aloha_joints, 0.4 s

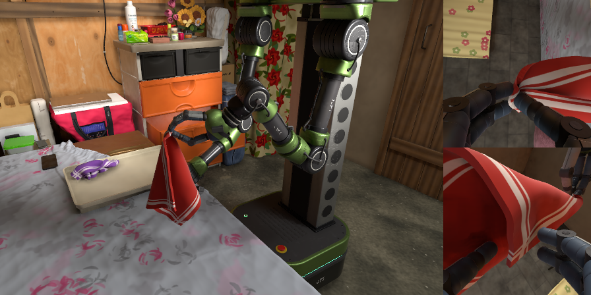R joints -17 8 62 115 -40 -122, 592 70 680, 46 62 64, -39 -51 77, 42, tips 0 -30 146, 12 30 146, -12 29 146. L joints 1 6 135 18 -102 -17, 592 132 885, 89 -44 -13, -12 6 -99, 0, tips 0 5 144, 12 -12 147, -12 -12 147. Torso joints 368. Base. Camera 877 875 1192, -46 -79 -41, -86 51 0
[0.015, 0.108, 2.364, 0.319, -1.780, -0.291, 0.00, 0.000, 0.005, 0.144, 0.012, -0.012, 0.147, -0.012, -0.012, 0.147, -0.299, 0.138, 1.086, 2.010, -0.703, -2.132, 0.34, 0.000, -0.030, 0.146, 0.012, 0.030, 0.146, -0.012, 0.029, 0.146, 0.368, 0.000, 0.000, 0.000]

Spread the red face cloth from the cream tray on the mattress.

[0.015, 0.108, 2.364, 0.318, -1.780, -0.291, 0.00, 0.000, -0.022, 0.128, 0.012, 0.011, 0.136, -0.012, 0.011, 0.135, -0.298, 0.132, 1.105, 1.995, -0.698, -2.112, 0.23, 0.000, -0.022, 0.146, 0.012, 0.024, 0.146, -0.012, 0.021, 0.146, 0.368, 0.000, 0.000, 0.000]
